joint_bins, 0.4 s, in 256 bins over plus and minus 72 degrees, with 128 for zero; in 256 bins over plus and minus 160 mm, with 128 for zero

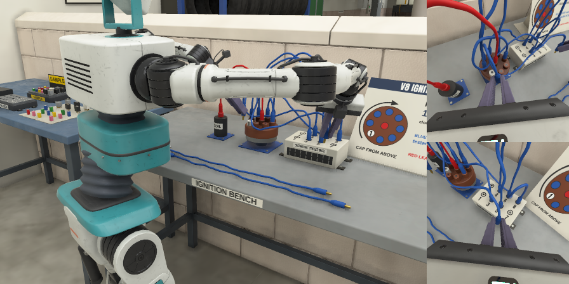R joints 96 58 -101 80 115 -58 -30, 600 -296 130, 33 44 -84, 70 -70 -9, 15. L joints 96 29 -96 115 57 -69 88, 523 17 155, 58 -24 -78, -17 -97 17, 15. Torso joints 391. Base. Camera -406 -948 521, 60 73 -34, 77 -64 -1

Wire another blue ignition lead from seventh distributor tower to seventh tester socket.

125 126 126 130 116 155 144 0 131 98 120 103 114 116 137 0 128 128 128 128
